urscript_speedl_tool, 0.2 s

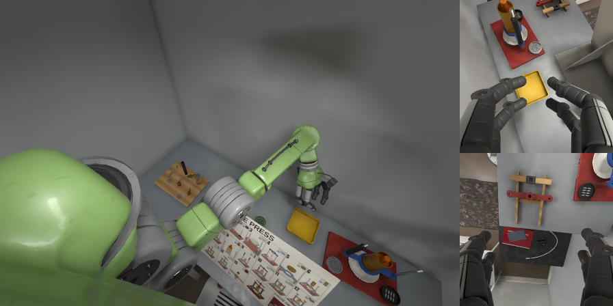R 575 601 -186, 0 100 0, 46 0 89, 126, tips 18 -74 147, 18 74 147, -18 74 147, -18 -74 147. L 302 609 275, 28 86 -43, -85 2 -53, 29, tips 18 23 147, 18 -22 147, -18 -22 146, -18 23 147. Base. Head 28 50. Camera 866, 0 77 64, 100 0 0

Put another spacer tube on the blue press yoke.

speedl(in_tool([0.000, 0.000, 0.000, 0.00, 0.00, 0.00]), a=5) # right
rq_move(0) # right
set_thumb([0.000, 0.000, 0.000]) # right
set_index([0.000, 0.000, 0.000]) # right
set_middle([0.000, 0.000, 0.000]) # right
set_ring([0.000, 0.000, 0.000]) # right
speedl(in_tool([-0.208, 0.107, -0.112, -0.08, -0.21, 0.14]), a=5) # left
rq_move(196) # left
set_thumb([0.000, 0.000, 0.000]) # left
set_index([0.000, 0.000, 0.000]) # left
set_middle([0.000, 0.000, 0.000]) # left
set_ring([0.000, 0.000, 0.000]) # left
set_base([0.000, 0.000, 0.00])
set_head([0.00, 0.00])
